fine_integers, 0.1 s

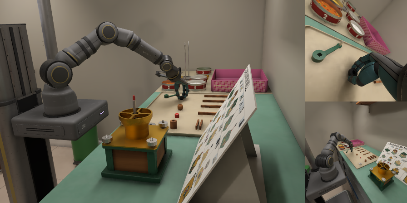R 473 433 824, -1 0 -100, 61 79 -1, 20, tips 13 23 104, 20 56 105, 5 56 105. Base. Camera 710 -876 1203, -28 92 -29, 96 27 -6
47292,43296,82355,-10050,-29713,72,2014,1283,2314,10424,1985,5611,10538,540,5565,10503,0,0,0

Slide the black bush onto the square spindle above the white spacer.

47325,43074,83679,-10049,-29714,70,559,1283,3015,10222,1992,5201,10388,533,5266,10392,-9,9,4
